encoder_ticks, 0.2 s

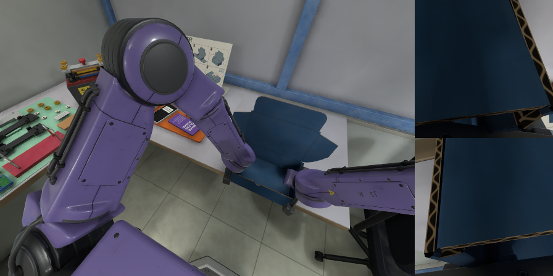R joints 137 4 27 120 51 37 -64, 518 -105 26, 59 0 -80, 1 100 1, 14. L joints 140 -7 24 117 63 40 -77, 527 129 28, 61 19 -77, 2 97 26, 49. Torso joints 681. Base. Camera 113 35 575, 59 31 -74, 46 -89 0
3610,2095,2357,3408,2630,2470,1323,14,3637,1973,2319,3374,2760,2501,1170,49,681,0,0,2048

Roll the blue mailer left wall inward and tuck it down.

3597,2095,2358,3410,2573,2492,1357,9,3633,1972,2317,3387,2671,2521,1256,32,679,0,0,2048
